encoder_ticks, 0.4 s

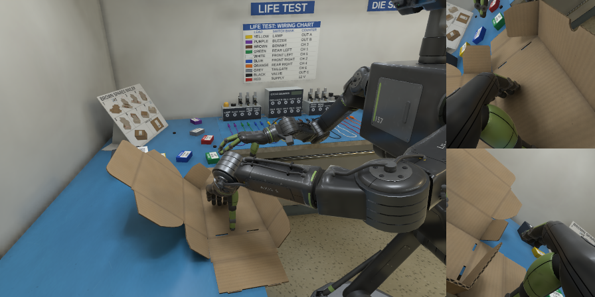R joints 15 40 -31 127 -7 -60 51, 512 -190 979, 58 3 -82, 81 4 58, 96, tips 15 -10 123, 21 104 125, 4 106 125, -12 107 122, -28 104 102. L joints 75 25 -85 68 104 -55 -49, 559 40 915, 3 -2 -100, -15 99 -2, 96, tips 16 9 123, 21 -106 124, 4 -106 125, -13 -107 121, -28 -103 103. Torso joints 463. Base. Camera 589 655 1365, -4 -93 -38, -100 6 -4
2221,2503,1690,3492,1965,1367,2633,96,15,-10,123,21,104,125,4,106,125,-12,107,122,-28,104,102,2898,2330,1086,2820,3235,1428,1496,96,16,9,123,21,-106,124,4,-106,125,-13,-107,121,-28,-103,103,463,0,0,2048

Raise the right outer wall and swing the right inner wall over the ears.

1876,2519,1854,3494,1650,1652,2826,96,15,-12,123,21,106,124,4,106,125,-12,106,122,-28,104,102,2897,2320,1071,2805,3224,1418,1504,85,17,7,124,22,-106,124,4,-100,128,-13,-107,121,-28,-105,102,463,0,0,2048
